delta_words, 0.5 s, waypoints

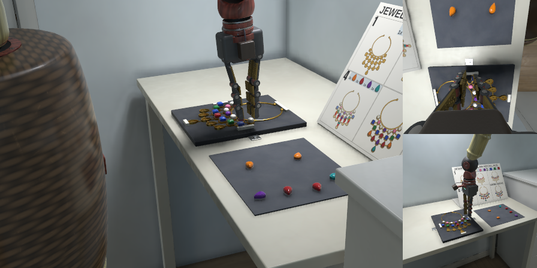R 77 407 1082, 7 100 2, -95 7 -29, 18. Camera 1246, -2 39 92, 100 6 0

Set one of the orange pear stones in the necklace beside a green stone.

R left 9 down 3 near 165 tipnear 1 cw 3 tipleft 3
